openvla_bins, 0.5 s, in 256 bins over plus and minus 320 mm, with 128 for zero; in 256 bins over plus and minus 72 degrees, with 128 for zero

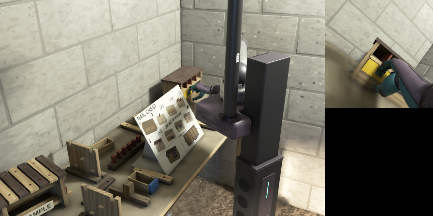R 185 -74 2163, -57 52 63, -64 -76 4, 27, tips 15 26 125, 23 68 125, 6 68 125, -10 40 66, -21 39 59. Base. Camera 930, -3 -90 -43

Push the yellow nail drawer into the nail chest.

127 128 129 128 128 128 75 128 128 128 128 128 128 128 129 128 128 128 128 128 128 128 128 128 128
